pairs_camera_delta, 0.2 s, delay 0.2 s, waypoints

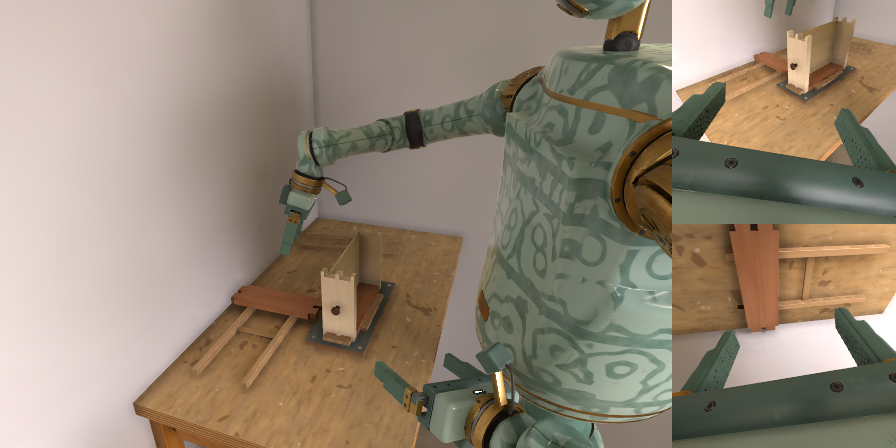R -98 35 950, -29 90 32, -10 30 -95, 96. L 114 197 604, -45 -19 87, 88 5 47, 110. Base. Camera 1477, -2 -91 -42

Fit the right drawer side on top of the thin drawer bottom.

R: position x=+6 y=+23 z=+11 rotation rx=-2.4 ry=+11.8 rz=-13.0 | L: position x=+0 y=+0 z=+0 rotation rx=+0.0 ry=+0.0 rz=-0.1 | base forward=+0 left=+0 turn_left=+0.0
